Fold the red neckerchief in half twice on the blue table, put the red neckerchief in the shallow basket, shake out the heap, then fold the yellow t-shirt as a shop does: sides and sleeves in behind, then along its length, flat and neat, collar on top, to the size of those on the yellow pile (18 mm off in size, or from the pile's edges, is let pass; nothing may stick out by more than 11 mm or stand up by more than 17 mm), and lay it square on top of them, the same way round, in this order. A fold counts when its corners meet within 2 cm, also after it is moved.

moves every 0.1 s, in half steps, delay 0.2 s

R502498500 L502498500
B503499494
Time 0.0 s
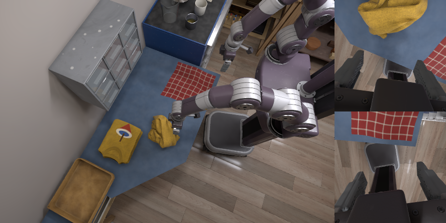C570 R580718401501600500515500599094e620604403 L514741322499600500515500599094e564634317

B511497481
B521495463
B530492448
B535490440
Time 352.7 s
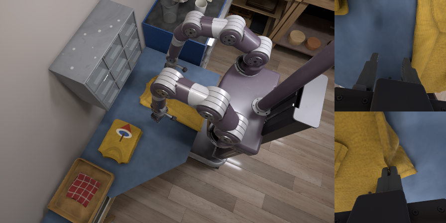C570 R510784414500600500532500595003e532660409 L491769338500600500564500577044e504644331

R502522471498520501500
R502524477498516501500
R503526483500514500500
R503526488501512502500
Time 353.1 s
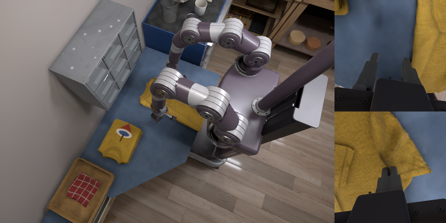C570 R510789409500600500544500590003e530665404 L491769338500600500564500577044e504644331

R503526488501510502500
R502522490500508500500
R500514491500504500506
R500506491
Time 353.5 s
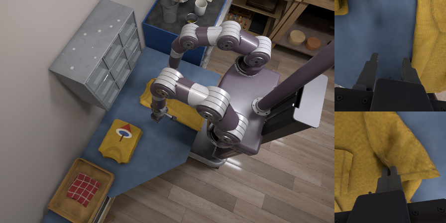C570 R511795406501600500551499586003e529670403 L491769338500600500564500577044e504644331

R498502492498500501515
R497500493
R497498493500500500511
R498498492
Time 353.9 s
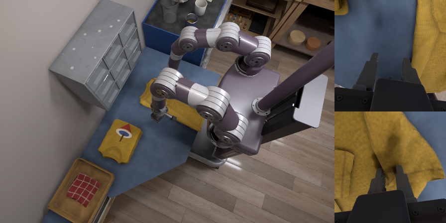C570 R510796404500600500551500586023e529671401 L491769338500600500564500577044e504644331

R498498492500500500504
R497498488
R493498486
R493496486
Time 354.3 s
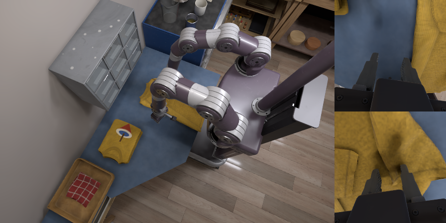C570 R509796402500600500551500586038e528671400 L491769338500600500564500577044e504644331

R496492486
R498484492
R502478495501500502503
R503468496
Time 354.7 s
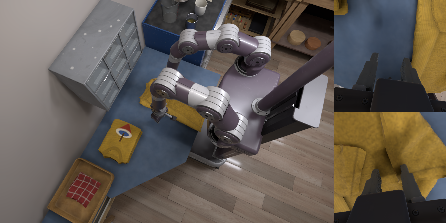C570 R507794400500600500551500586038e528670398 L491769338500600500564500577044e504644331

R503460496
R505458496
R507462497
R512466501
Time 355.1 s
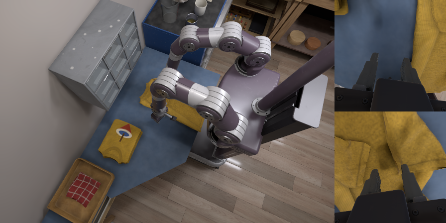C570 R508787399499600500551500586041e529662397 L491769338500600500564500577044e504644331

R516468506
R525470510499498498500
R534470515499496498500
R540470519500494500500
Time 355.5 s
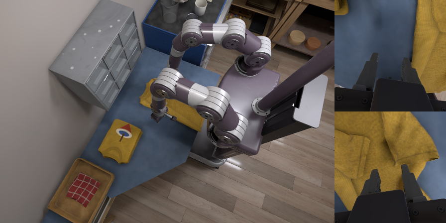C570 R512779401500600500550500586041e530655398 L491769338500600500564500577044e504644331

R543470522500494500503
R545472525500494500500
R547476524500494500500
R544478523500494500500
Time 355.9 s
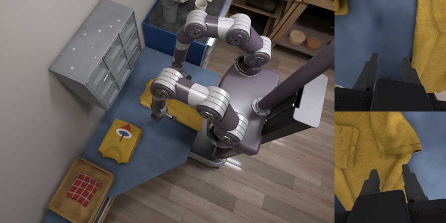C570 R520773405500600500547500588044e534648402 L491769338500600500564500577044e504644331

R542480522501494497500
R536486521
R529490515500496500500
R517494508
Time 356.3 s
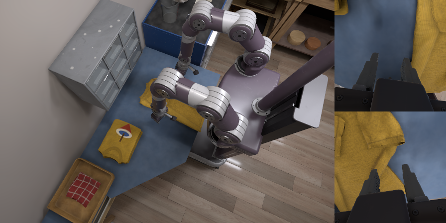C570 R529770410500600500544500590044e539643407 L491769338500600500564500577044e504644331

R505496502
hold
hold
hold
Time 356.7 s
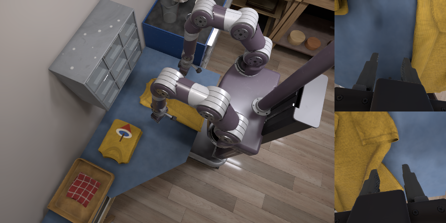C570 R531769411500600500542500591044e540642409 L491769338500600500564500577044e504644331

hold
B496500500
B485500500
B471500500
B457500500
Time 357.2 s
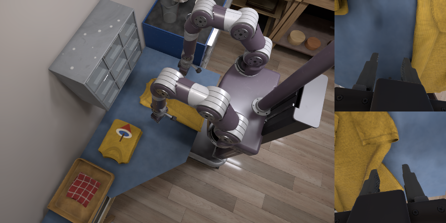C570 R531769411500600500542500591044e542642408 L492769338500600500564500577044e507644330

B447500500
B443500500
B444500500
B449500500
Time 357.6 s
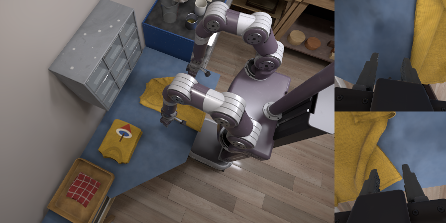C570 R553769401500600500542500591044e562642398 L514769328499600500564501576044e526643321

B459500500
B473500500
B488500501
hold
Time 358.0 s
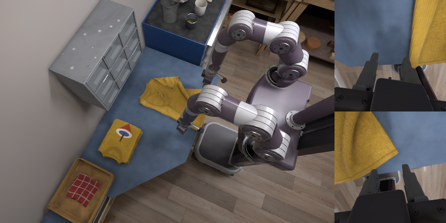C570 R568769393500600500542500591044e578643391 L529769321499600500564501577044e542644314

hold
hold
hold
hold
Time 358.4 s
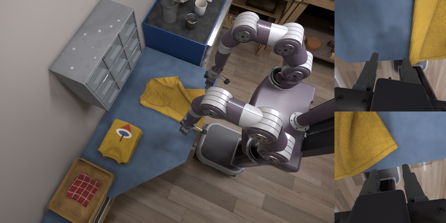C570 R568769393500600500542500591044e578642391 L529770320500600500564500577044e543644313

hold
hold
hold
hold
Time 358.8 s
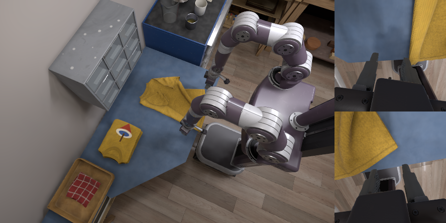C570 R569769393500600500542500591044e578642391 L530769320499600500564501577044e543644313

R497512504498492501500 L508504503500498500500
R495526509498482501500 L514510507500494500500
R493536512496476502500 L516514510500492500500
R489540514496476502500 L518516514500492500500
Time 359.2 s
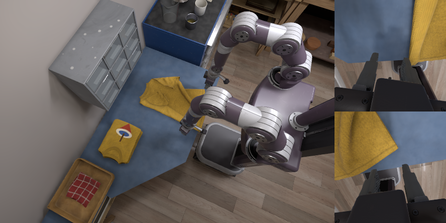C570 R568771394500600500538500592044e576645392 L531770321500600500563500577044e543645314

R489542514496476502500 L522518514500492500500
R487542515496474502500 L524520513500490500500
R491542513496476502500 L525522515500490500500
R493540512496478502500e496526511 L526522517501488502497e517524517
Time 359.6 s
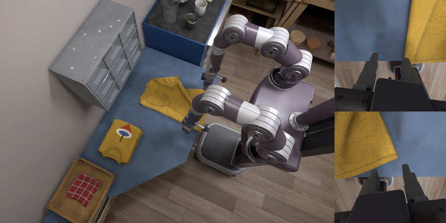C570 R566780397499600497521503598044e571654398 L534774324500600500558500581044e545649318

R492536511498482501500e501522506 L526522517501488502497e522524514
R494532507497488499500 L525522515500490500500
R496528506499492498500 L522520514500490500500e519522513
R497526504500494500500 L520520515500490500500e518522511
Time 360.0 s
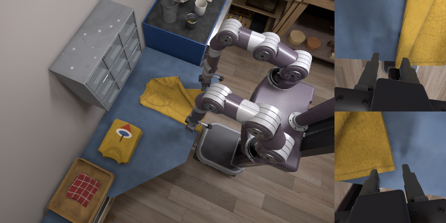C570 R564790400500600495505505600044e570663401 L540780328500600500550500587041e548654322

R497524504500496500500 L519518513500492500500
R499520503500496500500 L519516509500494500500
R498514501 L513510509500494500500
R500512500 L511508506500494500500
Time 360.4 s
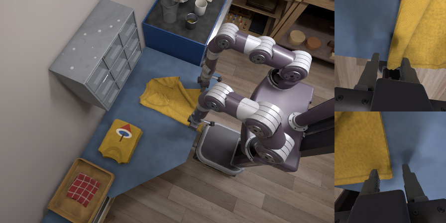C570 R563795401500600495501505600044e569669402 L544784331500600500545500589041e551658325

L506504504
Le488500512
Le487498510
Le489498510
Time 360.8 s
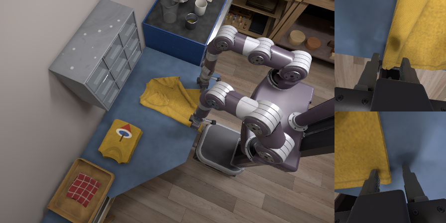C570 R563797401500600495500505600044e569670402 L545786332500600500542500591041e552659326

Le490500507
Le492500506
Le492500506
Le492500506
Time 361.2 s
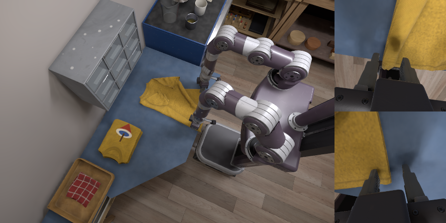C570 R563797401500600495500505600044e569670402 L545786332500600500542500591041e552659326

Le492500506
Le492500506
Le492500506
Le492500506
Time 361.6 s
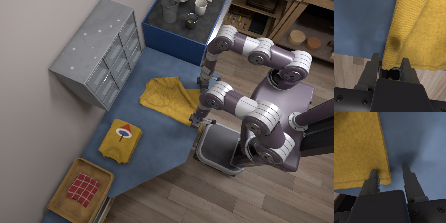C570 R563797401500600495500505600044e569670402 L545786332500600500542500591041e552659326

Le492500506
Le492500506
hold
R503502496
R502504495
R502506495
R502506495
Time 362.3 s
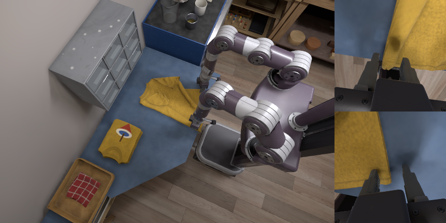C570 R563798401500600495500505600044e569671402 L545786332500600500542500591041e552659326

R503504496
R503502496
hold
hold
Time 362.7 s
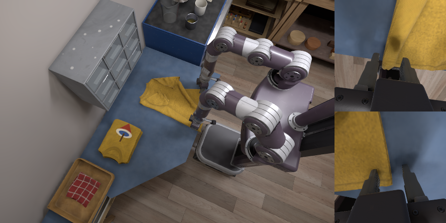C570 R563799400500600495500505600044e569672401 L545786332500600500542500591041e552659326

hold
R503500496500500500496
hold
hold
hold
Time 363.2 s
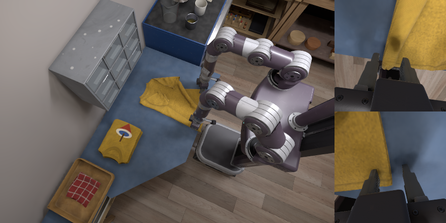C570 R563799400500600495500505600040e569672401 L545786332500600500542500591041e552659326

R504500498500500500494
hold
R502500499501500502492
hold
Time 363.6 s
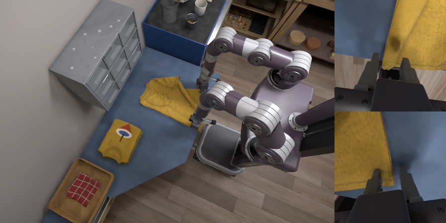C570 R563799400500600495500505600034e569672401 L545786332500600500542500591041e552659326

R503502501503500501490
hold
R502502499503500501492
hold
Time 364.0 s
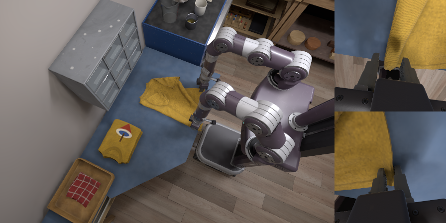C570 R563799400500600495500505600017e569672401 L545786332500600500542500591041e552659326

R503502501503500501497
hold
hold
hold
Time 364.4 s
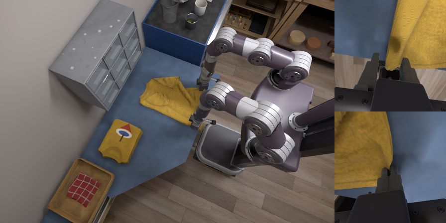C570 R563799400500600496500504600004e569672401 L545786332500600500542500591041e552659326

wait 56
R502496499504502503500
R504490500505504506500
R507484501507506510500
R513482499507508510500e533486485
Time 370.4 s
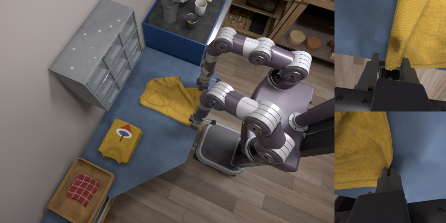C570 R563798400500600496501504600004e570671400 L545786332500600500542500591041e552659326

R517486494504510509500e522488490
R515490495503510507500e513492494
R515494495503510507500e511496495
R515498495503512507500
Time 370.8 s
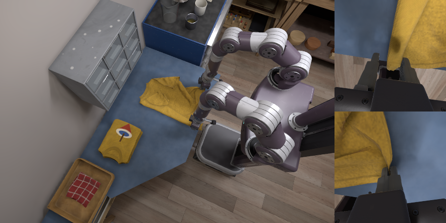C570 R564795400492600500507501600004e576668398 L546785332500600500542500591041e552659326

R520500495503514505500
R522500494503514505500
R523500492501516506500
R524498491501516506500
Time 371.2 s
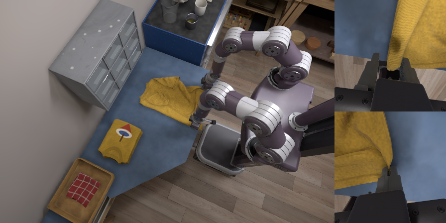C570 R568795399487599503517499599004e578668397 L545786332500600500542500591041e552659326

R523498493501516506500
R525498493501516506500
R523498493500514504500
R521498492500512504500
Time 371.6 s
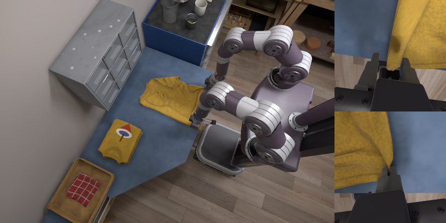C570 R572795398483598505528500596003e580669397 L545786332500600500542500591041e552659326

R515498495500512504500
R515500495499510503500
hold
hold
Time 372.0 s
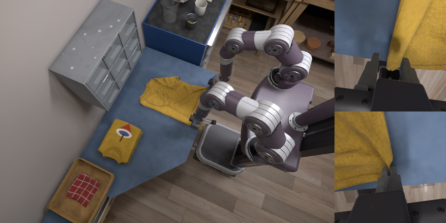C570 R576795397481598507537501593003e581670397 L545786332500600500542500591041e552659326

hold
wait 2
R501498497
hold
hold
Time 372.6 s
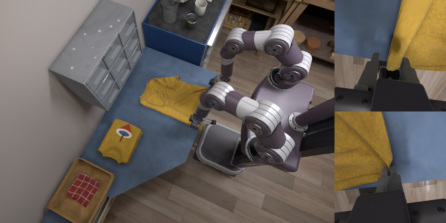C570 R577795397481598507538501592003e581670397 L545786332500600500542500591041e552659326

hold
L508506507500506500500
L514516516500510500497
L516522519500512500500
L516522519500512500500
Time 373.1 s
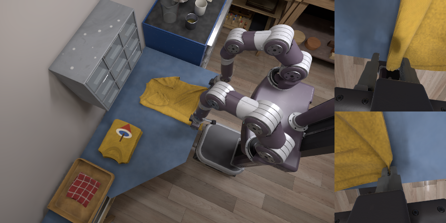C570 R577795396481598507538501592003e581670397 L547787334500600500546500589038e553661328

L514522516500512500500
L510522511501508502500
L505520506
L503518501
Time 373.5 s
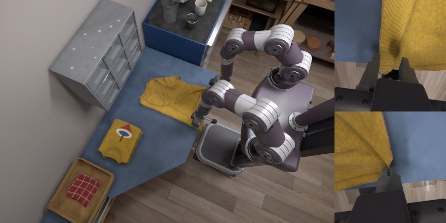C570 R577795397481598507538501592003e581670397 L549792337500600500552500585038e555666331

Re502500499 L500516500e486516518
L500514500
L502512499
L502508499500500500500
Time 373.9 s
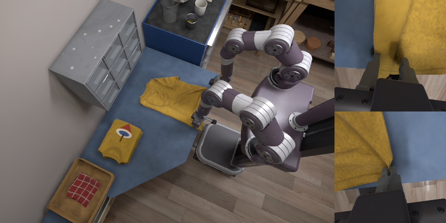C570 R577795397481598507538501592003e581670397 L550796338500600500553500585038e554670334

hold
hold
L501500497
hold
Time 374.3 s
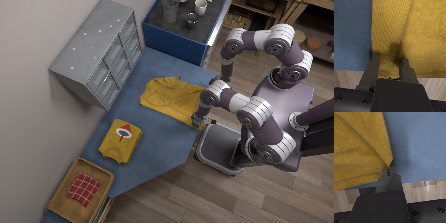C570 R577795397481598507538501592003e581670397 L550798338500600500553500585037e554671334

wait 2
L499500498500500500493
L498500496500500500490
L497500495500500500495
L497500495500500500490
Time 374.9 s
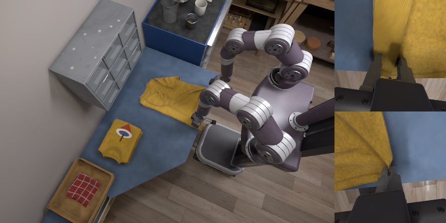C570 R577795397481598507538501592003e581670397 L549798337500600499553500585026e553671334

L497500495
L497498493500500500496
L498498492
L499500494501500502495
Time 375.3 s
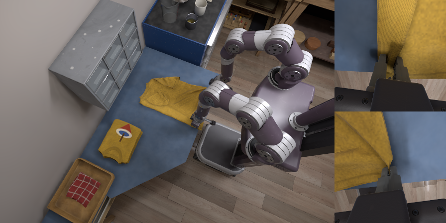C570 R577795397481598507538501592003e581670397 L549798336500600499553501585014e552671333

L497500495
L497500493500500500497
L498500492
L499500494
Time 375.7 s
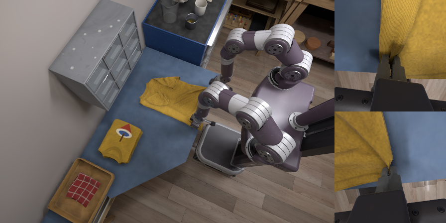C570 R577795397481598507538501592003e581670397 L548798335500600499553501585003e551671332

L500500496
L500500496
L500500496
hold
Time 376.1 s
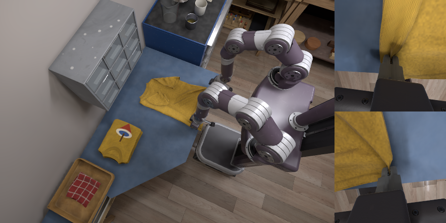C570 R577795397481598507538501592003e581670397 L548798335500600499553501585003e551671332

hold
L501500497
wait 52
L502492499503500501500
L503484501504500505500
L504484503504500505500
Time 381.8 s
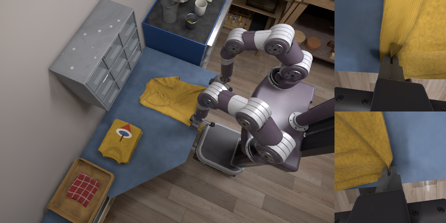C570 R577795397481598507538501592003e581670397 L547798334500600500553500585003e551670331

L505486506506500504500
L506490508507500506500
L504494509505500506500
L508498512504500505500
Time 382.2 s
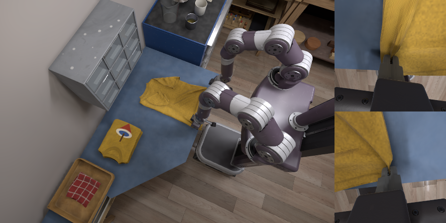C570 R577795396481598507538501592003e581670397 L548795336496600504553498585003e553668331

L509498515506500504500
L512498516507500506500
L512498516507500506500
L512498516508500503500
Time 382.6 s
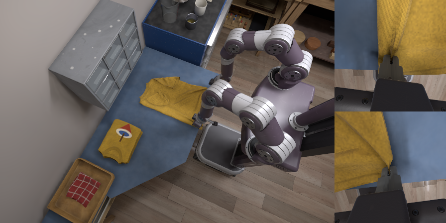C570 R577795397481598507538501592003e581670397 L550794339492599508553497585003e556668333

L511498515507498501500
L508498512505498502500
L507498510504500503500
hold
